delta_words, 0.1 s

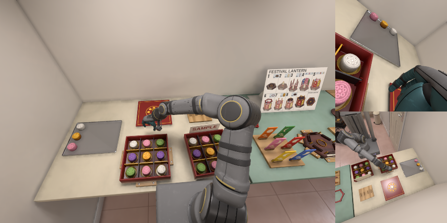R -103 630 453, 0 100 -1, -92 0 40, 32, tips 13 9 105, 13 70 106, 5 37 62. Base. Head -5 48. Camera 732, 0 74 67, 100 0 0

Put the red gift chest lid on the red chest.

R right 1 down 1 away 40 tipaway 1 cw 12 open 1t500500500m500500500 B500500500 E499500
